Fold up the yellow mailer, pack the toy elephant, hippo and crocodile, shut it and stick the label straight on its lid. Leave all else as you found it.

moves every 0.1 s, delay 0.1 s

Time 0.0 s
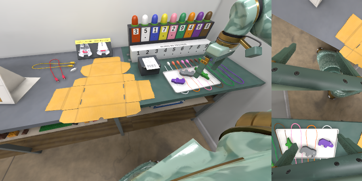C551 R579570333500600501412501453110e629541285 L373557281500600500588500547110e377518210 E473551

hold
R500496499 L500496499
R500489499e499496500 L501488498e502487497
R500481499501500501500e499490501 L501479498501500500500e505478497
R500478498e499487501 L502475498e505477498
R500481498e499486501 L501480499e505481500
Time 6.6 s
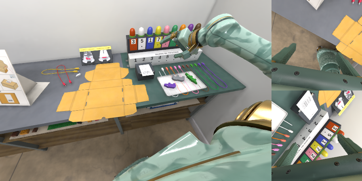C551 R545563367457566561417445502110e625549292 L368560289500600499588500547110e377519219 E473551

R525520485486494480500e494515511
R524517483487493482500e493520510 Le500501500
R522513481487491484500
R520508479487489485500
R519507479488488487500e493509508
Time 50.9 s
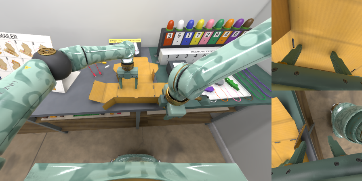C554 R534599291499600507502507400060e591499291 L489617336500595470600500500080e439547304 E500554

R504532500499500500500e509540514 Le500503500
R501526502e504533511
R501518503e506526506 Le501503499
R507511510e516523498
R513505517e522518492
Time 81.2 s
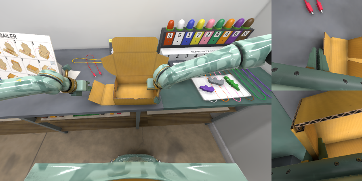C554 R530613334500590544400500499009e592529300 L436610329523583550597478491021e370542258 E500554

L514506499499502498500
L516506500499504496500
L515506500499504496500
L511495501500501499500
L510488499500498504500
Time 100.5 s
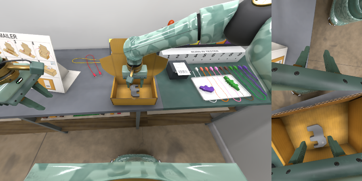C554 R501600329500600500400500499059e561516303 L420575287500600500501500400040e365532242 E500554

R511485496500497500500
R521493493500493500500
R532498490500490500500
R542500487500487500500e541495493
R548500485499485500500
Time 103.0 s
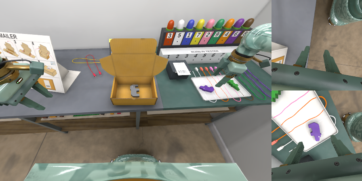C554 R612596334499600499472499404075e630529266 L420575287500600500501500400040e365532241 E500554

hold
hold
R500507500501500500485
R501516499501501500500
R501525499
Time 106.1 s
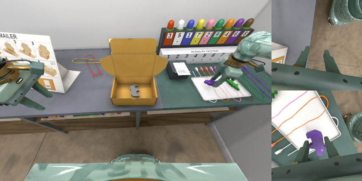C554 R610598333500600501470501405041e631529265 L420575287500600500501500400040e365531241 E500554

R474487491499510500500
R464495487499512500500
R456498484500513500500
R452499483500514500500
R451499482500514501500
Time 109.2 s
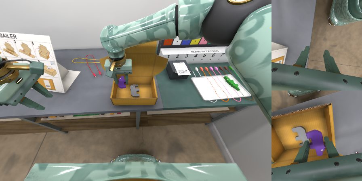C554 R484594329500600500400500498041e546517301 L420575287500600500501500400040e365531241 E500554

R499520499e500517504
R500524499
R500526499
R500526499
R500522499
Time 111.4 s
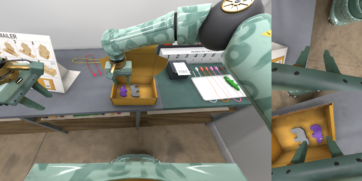C554 R484595329500600500400500498068e547520302 L420575287500600500501500400040e365531241 E500554

R525492495501499500500e522486500
R534498493501499500500
R543500491501499500500
R549500490502498500500
R552501489502498500500
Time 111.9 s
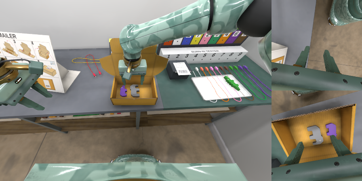C554 R501592325499600503400499496075e562512302 L420575287500600500501500400040e365531241 E500554

R553501489502498500500
R553501490502498499500
R553501490502498499500
R553501491502499500500
R554501494502499500500
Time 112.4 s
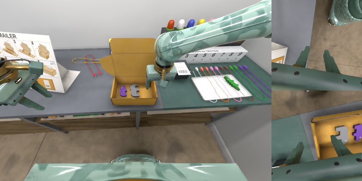C554 R530593320499600507400499492075e590509296 L420575287500600500501500400040e365531241 E500554

R554501497501498499500
R555501500501498499500
R554500503502498500500
R553500505503498500500
R552501509503498499500e534520468
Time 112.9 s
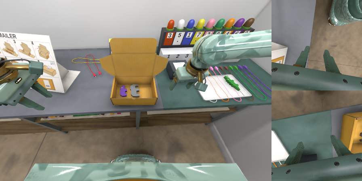C554 R559593319497599511401498489075e616514280 L420575287500600500501500400040e365531241 E500554

R553501512502498499500e529521469
R554501513502498499500
R553500513502498500500
R552500514503499500500
R552500514503499499500
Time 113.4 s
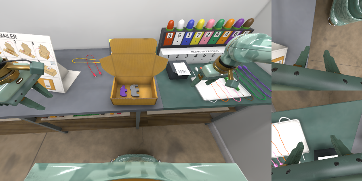C554 R587594326496599515401498485075e631525263 L420575287500600500501500400040e365532241 E500554

R552500514502498499500
R552500514502498500500
R552500514503498500500
R551500514
R551500514503499499500e501500498
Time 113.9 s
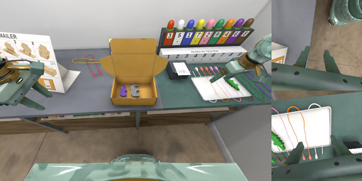C554 R616595333495598519402499481075e636530255 L420575287500600500501500400040e365532241 E500554

R551500515503498500500
R550499514503498500500
R547500513
R540500512502499499500
R532500510502499499500
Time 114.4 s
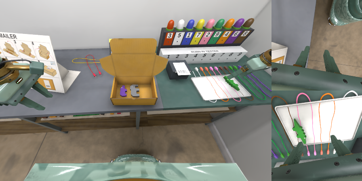C554 R645595341494597523402499478075e634531259 L420575287500600500501500400040e365532241 E500554

R526500508502499500500
R520499506
R511499504
R503500501501500499500
hold
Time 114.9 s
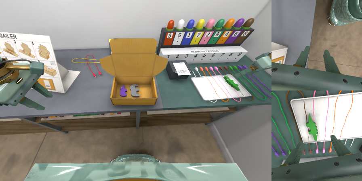C554 R654595343494597525403500477075e632533263 L420575287500600500501500400040e365531241 E500554

hold
R502507501500500500479
R504516501
R505525501500501500500
R506529501e495508509
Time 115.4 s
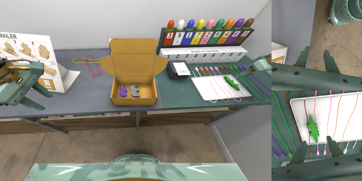C554 R655600344494597525403500477054e632534264 L420575287500600500501500400040e365531241 E500554

R504529500
R502525500
R501519500
R500514500
R499507499
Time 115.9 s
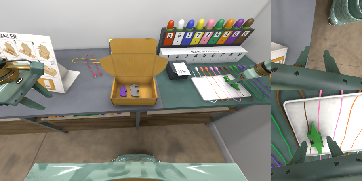C554 R656613344495597525403500478054e629539268 L420575287500600500501500400040e365532241 E500554

hold
hold
R501499500500500500460
R500500500500500500460
R500500500500500500460
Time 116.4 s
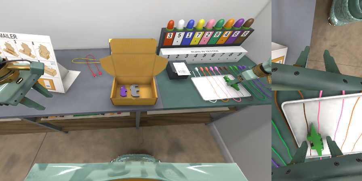C554 R656615344495597525403500478038e629540269 L420575287500600500501500400040e365532242 E500554

R500499500500500500490
R500499500500500500490
R500500499500500500490
R500500499
hold
hold
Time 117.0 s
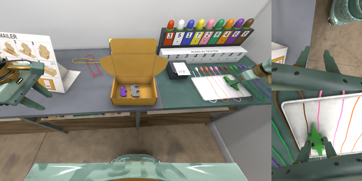C554 R656615344495597525403501478035e629540269 L420575287500600500501500400040e365532242 E500554

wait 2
R500491500
R500482500
R500472499
R498465499
R493465498
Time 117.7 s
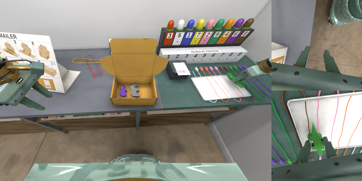C554 R656606344495597525402501478035e630537267 L420575287500600500501500400040e365532242 E500554

R485469496
R474479493500501500500
R463488491500502500500e509493480
R454495489500502501500e507493482
R449498489500502501500e506497485
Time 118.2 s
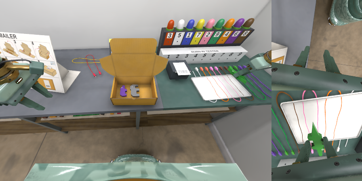C554 R640594340496597526402501480035e635531256 L420575287500600500501500400040e365531241 E500554

R448499489e503499491
R447501490499502501500
R446500493499502501500
R446500493499502500500
R446500495500502500500
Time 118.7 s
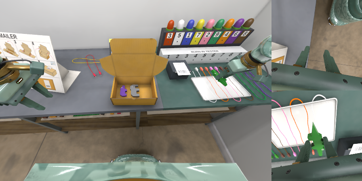C554 R614594337497597526401501484035e636530254 L420575287500600500501500400040e365532242 E500554

R447500495500502501500e492490518
R447500495500502501500
R446500495500502501500
R446500495500503501500
R447500496
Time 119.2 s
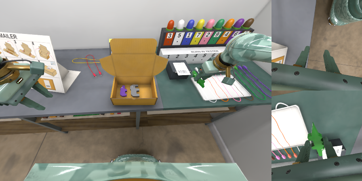C554 R585594334497597526401501488035e631525264 L420575287500600500501500400040e365531242 E500554

R447499495500502500500e477484531
R447499495500502500500
R447499496500502501500
R447500495499502501500
R447500495499503501500
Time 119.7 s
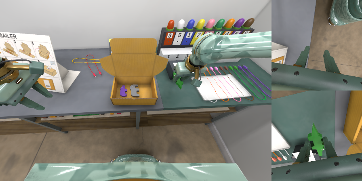C554 R553593332499597526400501493035e612517285 L420575287500600500501500400040e365531241 E500554

R447499496
R448499496501502500500
R452499495501502500500
R459499496500502501500
R466500497
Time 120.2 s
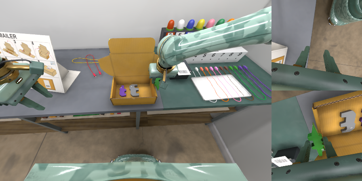C554 R528593330500597526400501497035e593513295 L420575287500600500501500400040e365531242 E500554

R472500497
R478499498500501500500
R488499499
R496499499
hold
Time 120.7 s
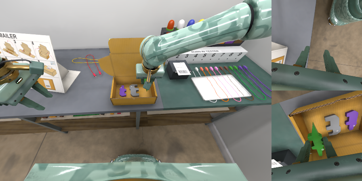C554 R516593329500597526400501499035e580512300 L420575287500600500501500400040e365531241 E500554

hold
R498504502500497500500 L505497505
R496509504500496500500 L511494512500499500500
R497514504500497501500 L517491521
R499518501 L522488527
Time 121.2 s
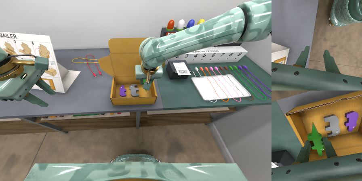C554 R515596330499597525400500495035e580514300 L423574291500600500502500400040e366530246 E500554

R500525500 L528484532499499500500
R500529499 L532482535e526478544
R500527499 L534482539500499500500e531477543
R501520499 L533482538
R501516499 L533482538500499499500
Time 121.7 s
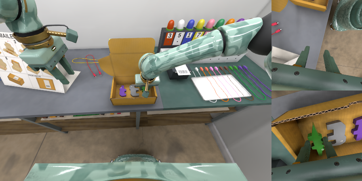C554 R515610330499597525400500494035e578523303 L439565310500600498504498400040e378519268 E500554

R500512499501500500510 L533481539500499499500
R500507499500500500506 L533482540500499500500
L531484540
L527488542
R500498500 L523494540
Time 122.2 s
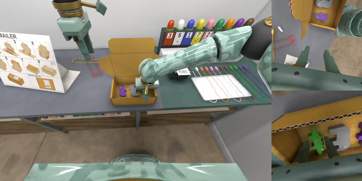C554 R515614330499597525400500494041e577527304 L456556332500600496505496400040e399511287 E500554

R499492500 L524499532
R500483500 L528500521
R501473499 L532501510
R500466499 L534501504
R500462500e503471492 L527501501
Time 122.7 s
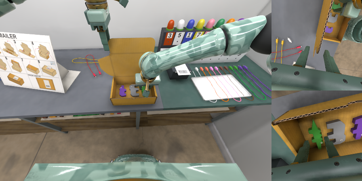C554 R515606330498597526400500494041e578522303 L472556345500600497505497400040e419512296 E500554

R501461500e505472491 L519501500500500499460
R503470500501497500500 L509500500
R506482500501493501500 L503500500
R508487502501490502500 L501499500501500500500
R509489501502488502500
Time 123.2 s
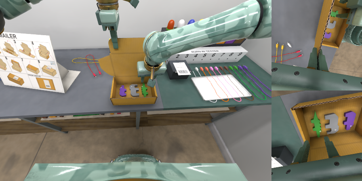C554 R517590330495596526401499487041e583511299 L479556345500600497505497400002e426512298 E500554

R511490501502485502500
R513489502502483503500
R514488502503483504500
R514488501503483504500
R514488501502483503500
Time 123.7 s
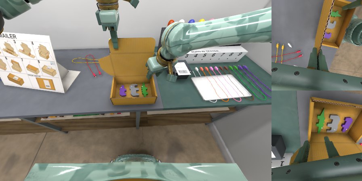C554 R525583332480594527411494456041e601516292 L479556345500600497505497400002e426512298 E500554

R514487501502482503500
R514487501503482503500
R515488501503482503500
R515488501502482503500
R514487501502483504500
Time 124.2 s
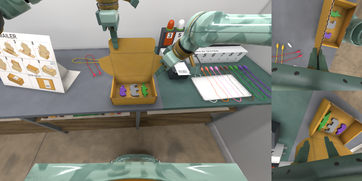C554 R532578332468592523428492431041e611520287 L479556345500600497505497400002e426512298 E500554

R514487500503483504500
R514487500503482503500
R515487500503482503500
R515488500502482503500
R514488500502483503500
